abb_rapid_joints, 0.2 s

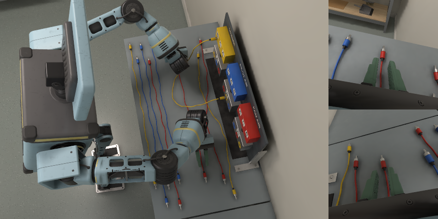R joints 111 13 -120 72 71 -109 -29, 552 -262 41, -1 -82 -58, -100 2 0, 21. L joints 115 24 -125 84 69 -104 -29, 534 339 42, 0 81 -58, 100 -1 -1, 21. Torso joints 445. Base. Camera 375 -564 1553, 3 36 -93, 98 -18 -3
T_ROB_R: MoveAbsJ [110.6,13.2,-119.8,71.9,71.0,-108.8,-29.3], vmax, fine, tool0;
T_ROB_R: g_MoveTo 21.2;
T_ROB_L: MoveAbsJ [115.1,24.4,-125.4,83.8,69.4,-104.0,-29.3], vmax, fine, tool0;
T_ROB_L: g_MoveTo 21.3;
Set_torso [444.6];
Set_base [0.0,0.0,0.0];

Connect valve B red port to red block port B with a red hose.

T_ROB_R: MoveAbsJ [110.3,16.1,-120.4,73.3,69.6,-107.1,-29.5], vmax, fine, tool0;
T_ROB_L: MoveAbsJ [114.5,26.7,-126.3,83.8,67.5,-102.2,-30.2], vmax, fine, tool0;
Set_base [-0.2,0.0,0.0];
